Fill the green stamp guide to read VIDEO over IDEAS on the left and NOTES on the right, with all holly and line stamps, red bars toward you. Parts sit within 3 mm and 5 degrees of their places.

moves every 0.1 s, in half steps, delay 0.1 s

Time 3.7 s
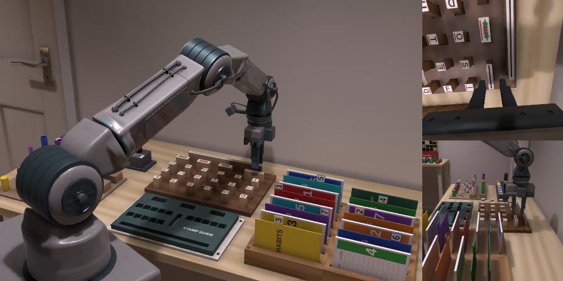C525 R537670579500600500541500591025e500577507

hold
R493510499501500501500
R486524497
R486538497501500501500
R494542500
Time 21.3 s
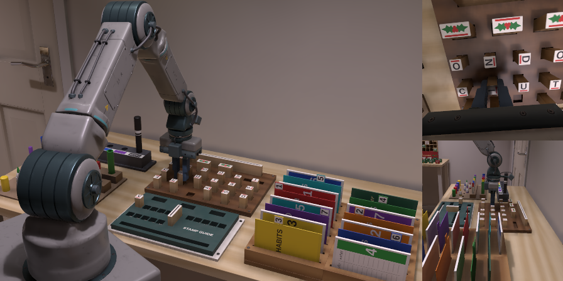C525 R482679576500600501591501459017e461557518

R497442494500506500500
R493444484500518500500
R482458465500544500500
R466478441500572500500
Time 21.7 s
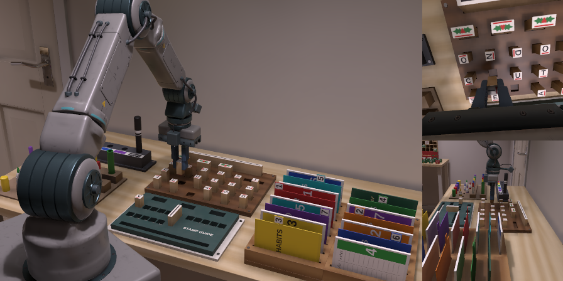C525 R482669575500600501589501455017e459551513

R452490421500596500500
R447496408500612500500
R446498404499620501500
R446500404499618501500e431466468
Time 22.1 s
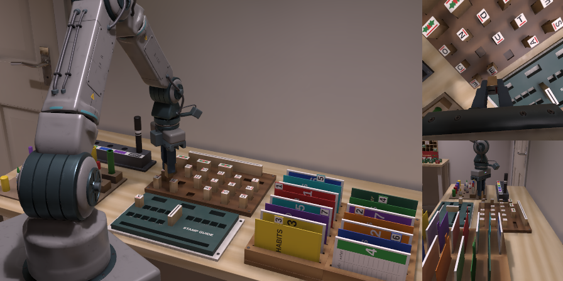C525 R474666560500600501547501412017e448541507

R450504414499608501500
R457508427499592499500
R473520451499562499500
R484530473500534500500
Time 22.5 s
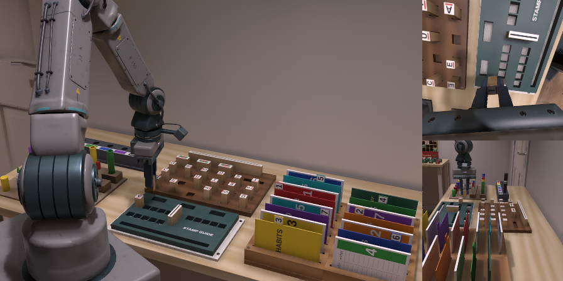C525 R464667543500600501474501403017e436536501

R494538489
R499536496499504501500
R500526500
R501514501
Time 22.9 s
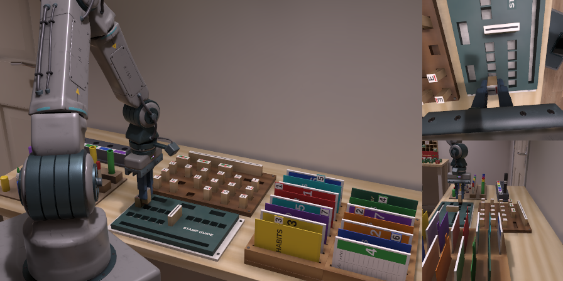C525 R462673539500600500459500409017e436538504

hold
hold
hold
R500502500
R500504500
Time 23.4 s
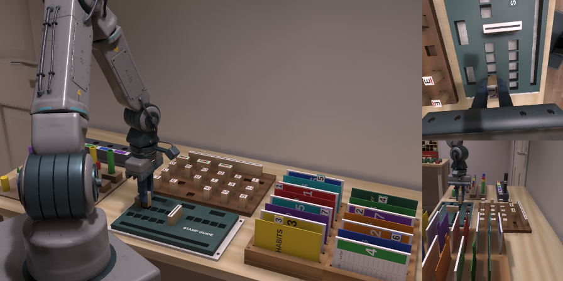C525 R462675539500600500459500409017e436539505

R500508500
R500510500
R500512500
R500512500
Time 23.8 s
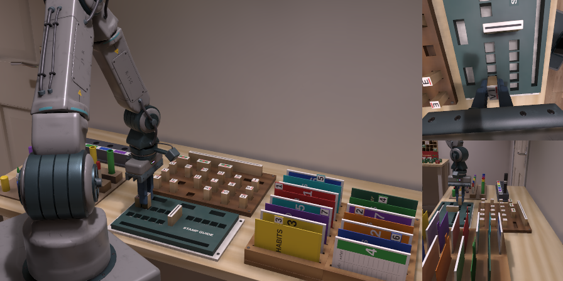C525 R462677539500600500459500409017e437540506

R500512500
R500512500
R500508500
hold
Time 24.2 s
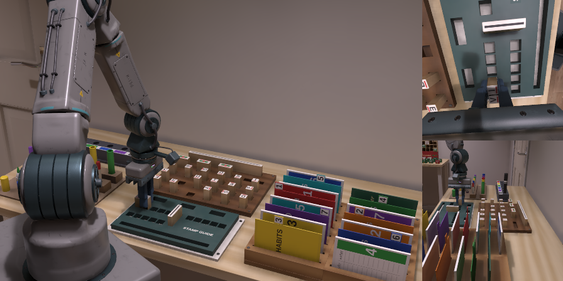C525 R462679539500600500459500409017e438542508

hold
R501500499500500500510
R501500499500500500509
hold
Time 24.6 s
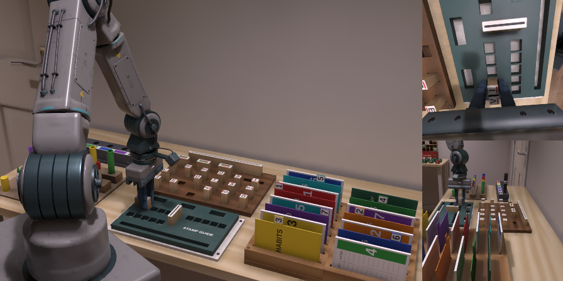C525 R462680539500600500459500409027e438542508

hold
R499498499
R499494501
R499484501
R500468503
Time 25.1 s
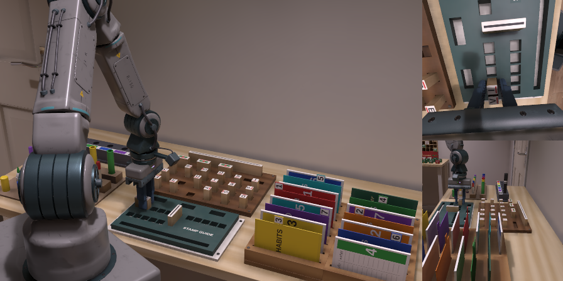C525 R462679539500600500459500409026e438542508

R503458503501496499500
R517462517501480499500
R534476537500460500505
R560490565499432501500
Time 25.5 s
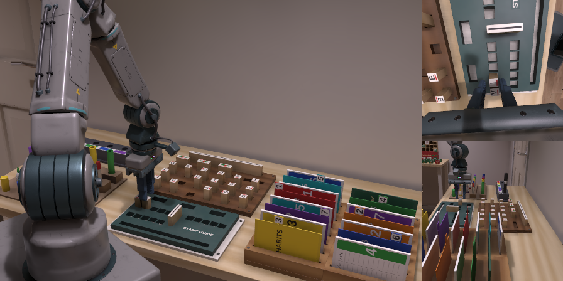C525 R463672541500600501464501407026e436538503

R578498586500408500500
R589500600500394500500
R592500603500390500500
R592502603500388500500
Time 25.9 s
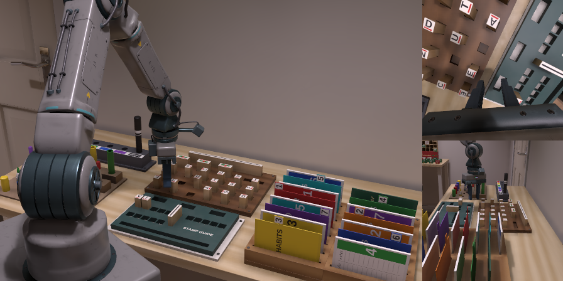C525 R477671556500600501521501402031e448543509

R591504599501392501500
R579508585501408501500
R562512568503428500500
R535510541501454499500
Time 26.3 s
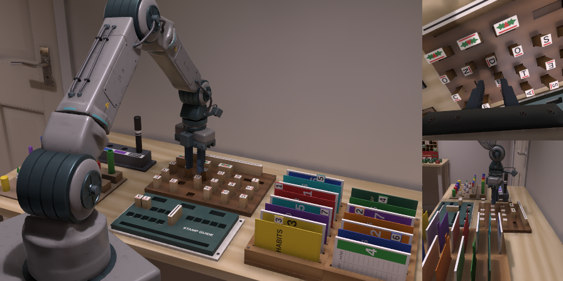C525 R494672576499600500581501441031e465556515

R516506521501478499500
hold
hold
R500500500500500500500
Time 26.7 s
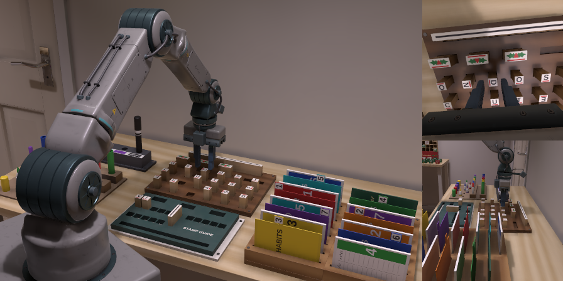C525 R499673582500600501591501459031e470561517

hold
hold
R500508497
R500516497
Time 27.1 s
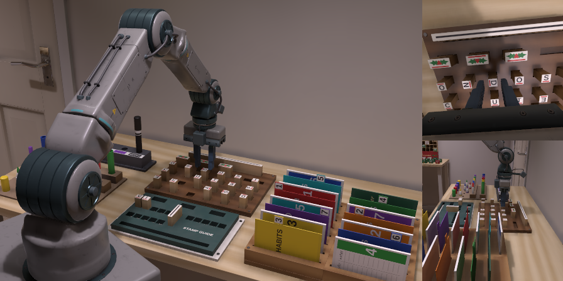C525 R499673582500600501591501460031e470561517

R500526500
R500530500
R500526500
R500518500
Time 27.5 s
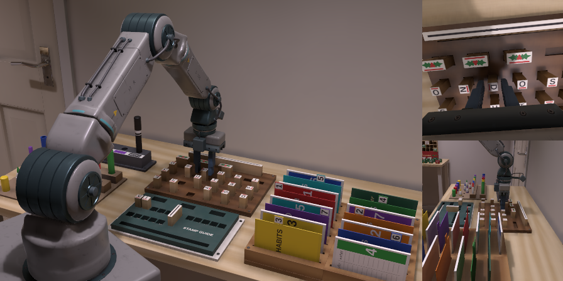C525 R499678582500600501591501459031e470564519

R500510500
R500504500500500500479
hold
hold
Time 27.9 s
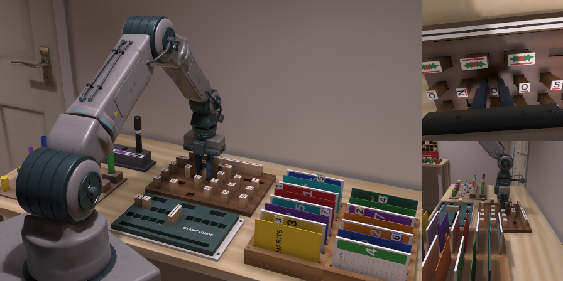C525 R499680582500600501591501459017e471566519

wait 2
R500494500
R500488500
R500470500
R500454497500498500500
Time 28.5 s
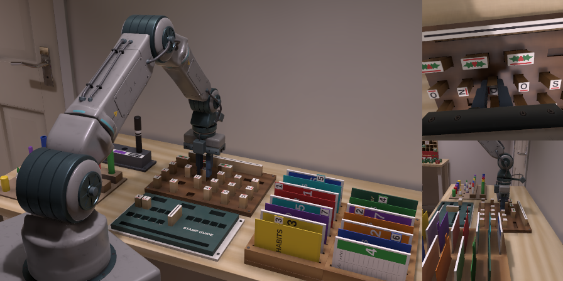C525 R499679582500600501591501459017e471565519

R496442493500492500500
R487442482500482500500e484454476
R467458456500456500500
R447476428500428500500
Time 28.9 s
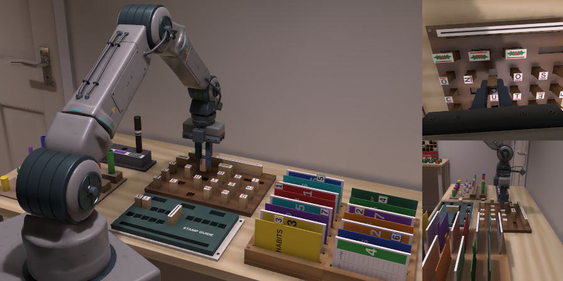C525 R498669580500600501594501465017e469558515

R429490401500404500500
R419496389499390501500
R412500384499382501500
R415502384497382500500
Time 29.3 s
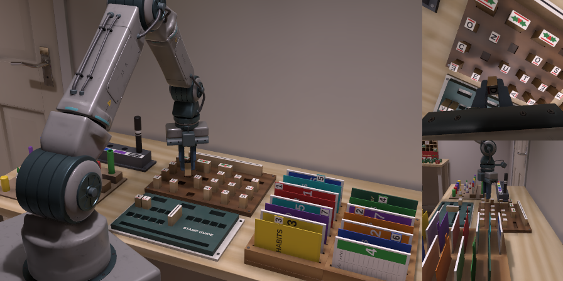C525 R485666563500600501597500524017e467543504

R422504394500392500500
R433508408500408500500
R456518439499438501500
R476530468499466501500
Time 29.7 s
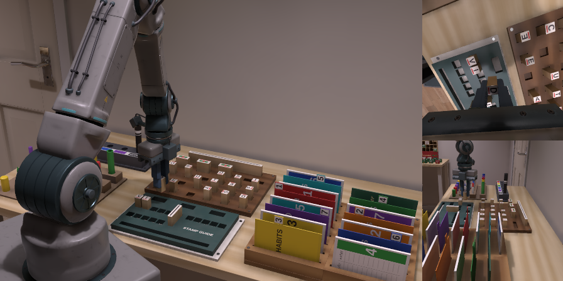C525 R470667541500600501555499584017e466534493

R491538489499486501500
R497536497
R500526500
R500514500
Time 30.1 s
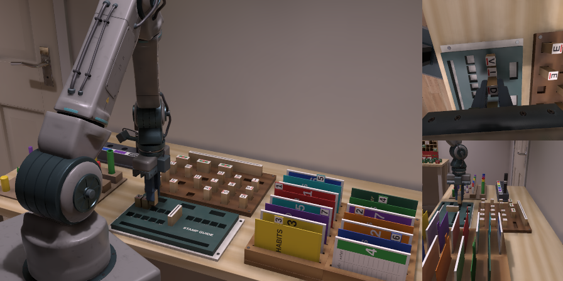C525 R467673537499600500540500592017e467536496

hold
hold
R500500500
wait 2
R501502499
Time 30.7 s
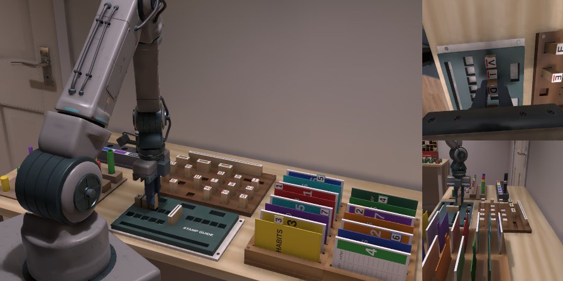C525 R467675537499600500541500591017e467538497

R501504499
R501508499
R500510500
R500512500
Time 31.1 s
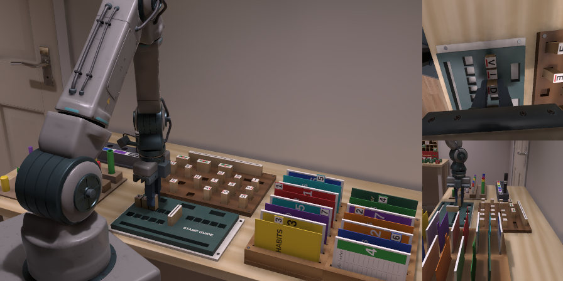C525 R467676537499600501541500591017e467538498

R500512500
R500512500
R500510500
R500508500
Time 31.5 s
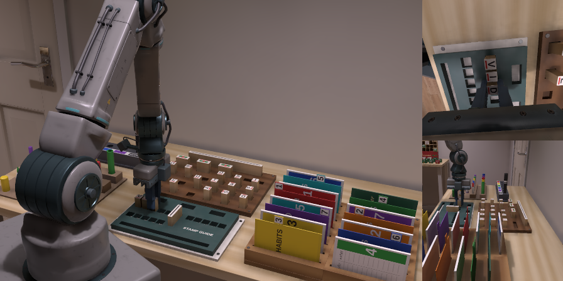C525 R467679537499600500541500591017e467540500

hold
hold
hold
R500500500500500500510
R500500500500500500509
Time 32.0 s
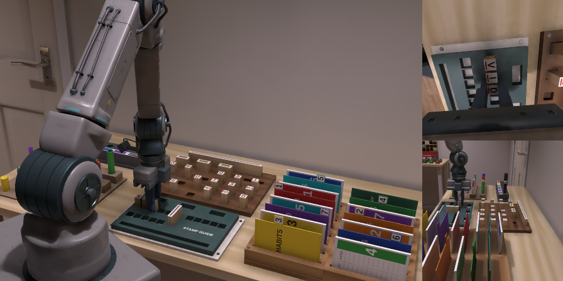C525 R467680537499600501541500591017e467540500

hold
hold
R500496500
R500490500
R500478500
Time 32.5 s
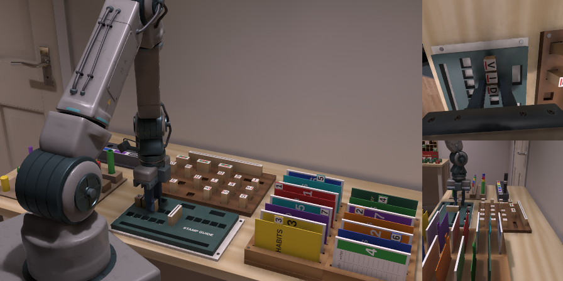C525 R467679537499600500541500591026e467540500

R501462501
R507458513
R514466534
R527484566500500500505
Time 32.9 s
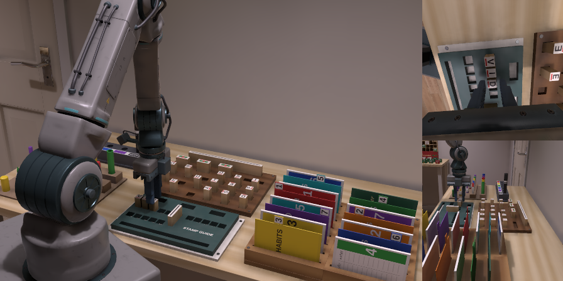C525 R467673538499600501541500591026e467537496

R538498597
R544506609
R540512599
R528512571
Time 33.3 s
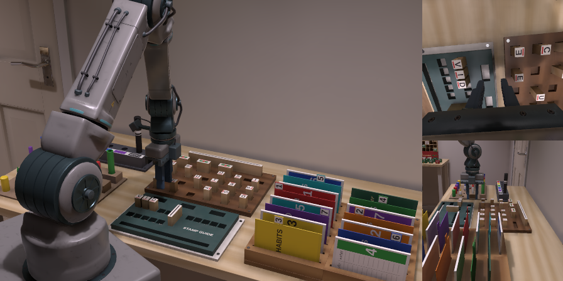C525 R474671555499600500541500591031e472543501

R514508540
R507504516
hold
hold
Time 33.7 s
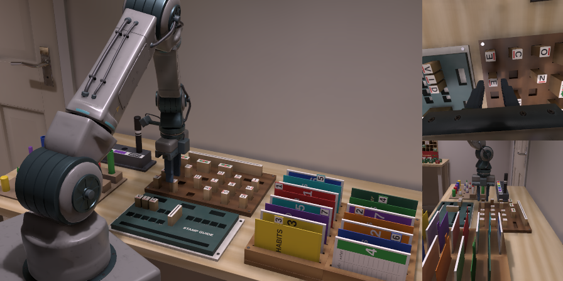C525 R478673565499600500541500591031e475549506

hold
R499508499
R500516500
R500526500
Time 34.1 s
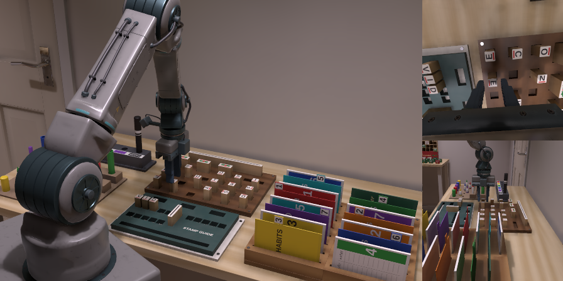C525 R478674564499600501541500591031e475549506

R500530500
R500526500
R500518500
hold
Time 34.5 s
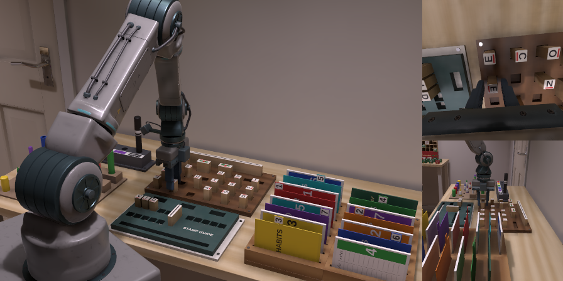C525 R478679565499600501541500591031e475552508

hold
R500500500
R500500500500500500479
hold
hold
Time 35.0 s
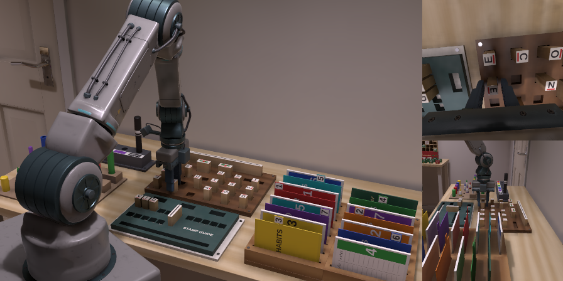C525 R478680565499600501541500591029e475553509

hold
R500498500
R500492500
R500478500
R500460500
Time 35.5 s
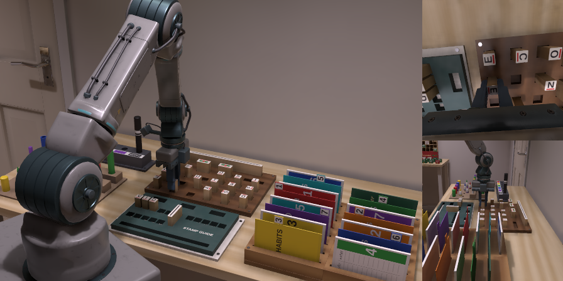C525 R478680565499600501541500591017e475553509

R499446496
R497442489
R494452472
R491468446
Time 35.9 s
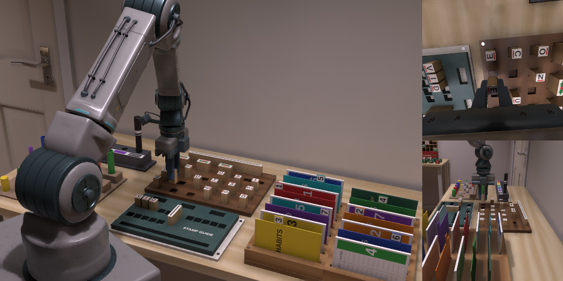C525 R477670564499600501541499591017e474547504

R484484422
R480494404
R480500401
R483506407
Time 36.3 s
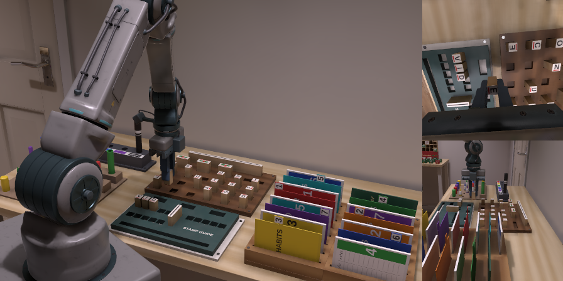C525 R475666550499600501541499591017e472538495

R486514429
R491526458
R496534482
R500538494
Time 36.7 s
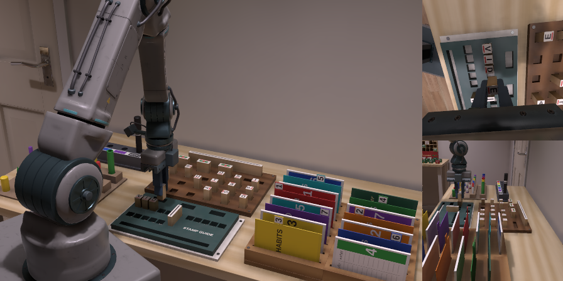C525 R472669535500600501541499591017e470534491

R500530497
R500520500
R500510500
hold
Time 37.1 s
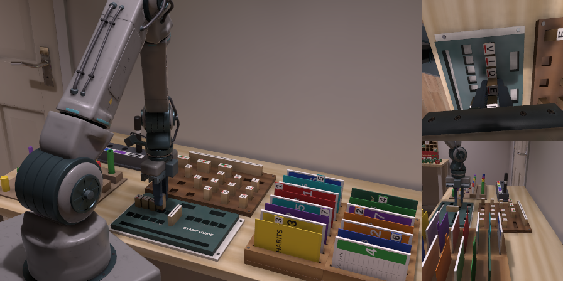C525 R472675535499600501541500591017e471537495

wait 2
R500500500
R500504500
R500510500
R500512500
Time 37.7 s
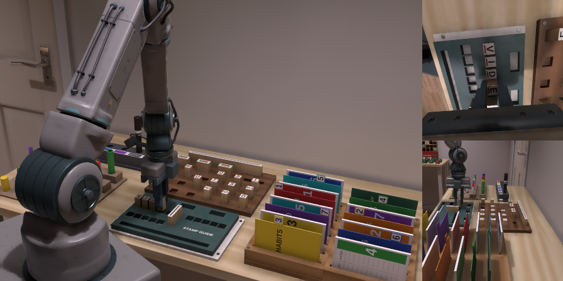C525 R472676535499600501541500591017e471538495

R500512500
R500510500
R500510500
R500510500
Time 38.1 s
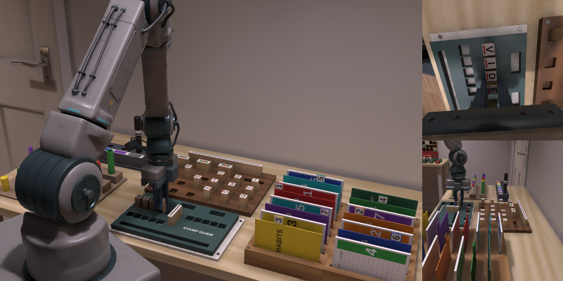C525 R472678535499600501541500591017e471539497

hold
hold
R501500499
hold
hold
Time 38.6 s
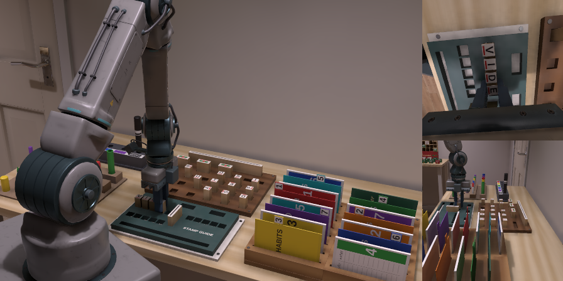C525 R472679535500600501541500591017e471540498

R500500500500500500510
R500500500500500500509
hold
hold
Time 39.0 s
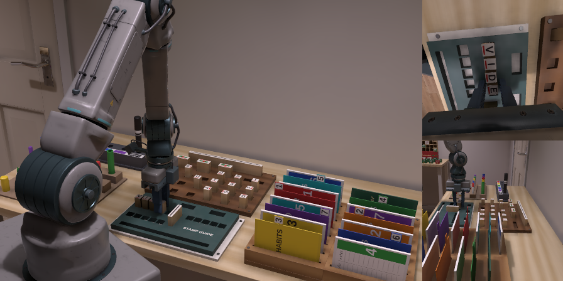C525 R472679535500600501541500591026e471540498

hold
R500494500
R500484500
R500468500e489478480
R500458506e486474475
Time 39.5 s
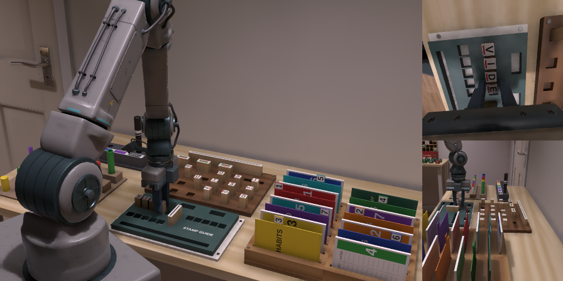C525 R472678535500600501541500591026e471539497

R500464525e493484484
R503476551500500500505e501504501
R506490588e507524527
R506496616
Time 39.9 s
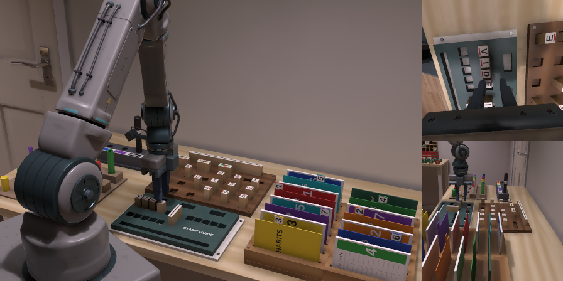C525 R472671539500600501541499591028e470537495

R509500636
R510500640
R510502640
R509504636
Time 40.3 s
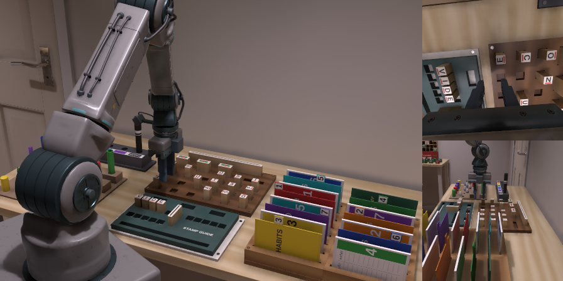C525 R474671565499600500541500591031e471547505

R507510617
R506512593
R503510557
R501506527
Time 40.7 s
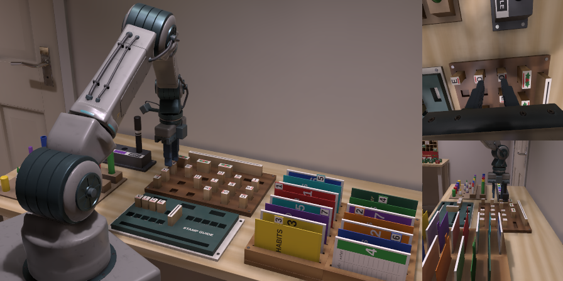C525 R475672588499600500540501591031e472562517

R501502507501500499500
hold
hold
hold
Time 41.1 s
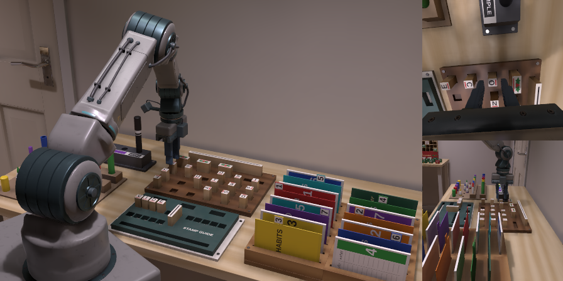C525 R475673592499600500541500591031e471565519

R500508500
R500518500
R500528500
R500528500
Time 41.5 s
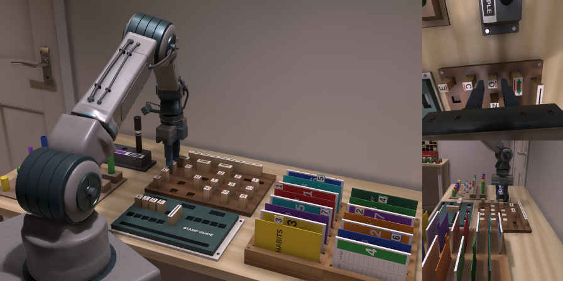C525 R475676592499600500541500591031e471566519

R500524500
R501518499
R501510499
R501504499500500500479
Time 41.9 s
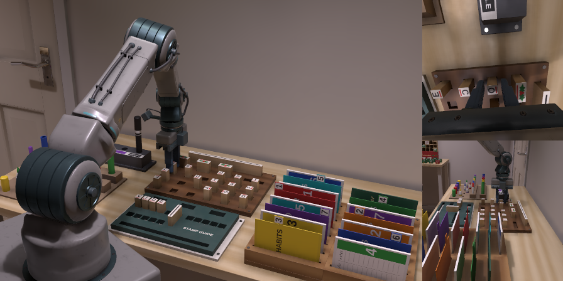C525 R475680592500600500541500591031e471569521

R500500500
hold
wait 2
R500494500
R500486500
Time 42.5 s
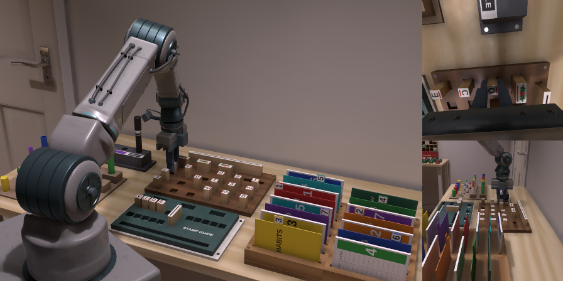C525 R475680592500600500541500591017e471569521

R500468500
R500452497500502500500
R500442494500506500500
R500444489500516500500
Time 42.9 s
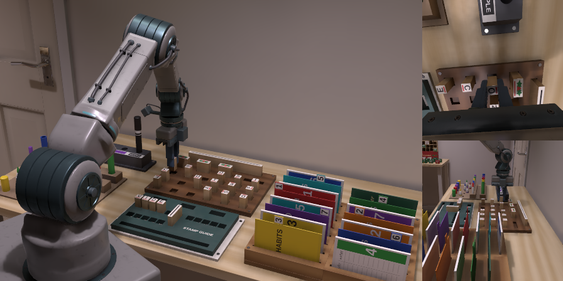C525 R475675592500600501541500591017e471565519

R500460472500542500500
R501478453500570500500
R501490436500594500500
R503496429499608501500
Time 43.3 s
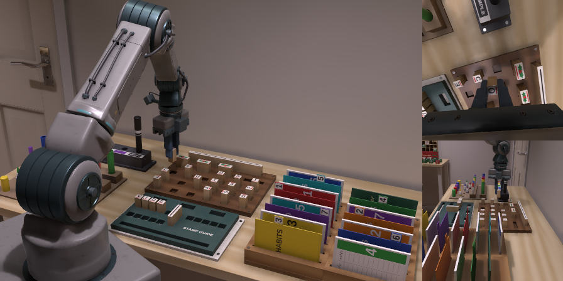C525 R475666587500600501564499577017e469556514

R501498425499616501500
R503500424500618500500
R501500422500616500500
R501500422500616500500
